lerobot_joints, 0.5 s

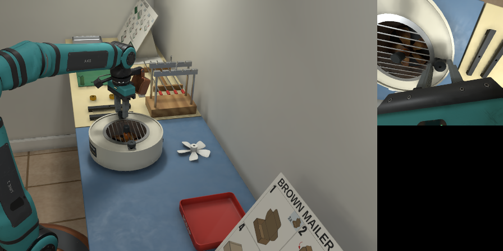R joints -61 -11 116 0 75 17, 286 416 111, 0 1 -100, -69 72 0, 36. Camera 504 -803 837, 2 85 -53, 100 2 8
{"j1.pos": -61.5, "j2.pos": -11.3, "j3.pos": 116.0, "j4.pos": 0.1, "j5.pos": 74.8, "j6.pos": 17.5, "grip.pos": 33}

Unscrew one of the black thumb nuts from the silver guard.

{"j1.pos": -61.6, "j2.pos": -11.2, "j3.pos": 116.0, "j4.pos": -0.1, "j5.pos": 74.9, "j6.pos": 88.9, "grip.pos": 33}
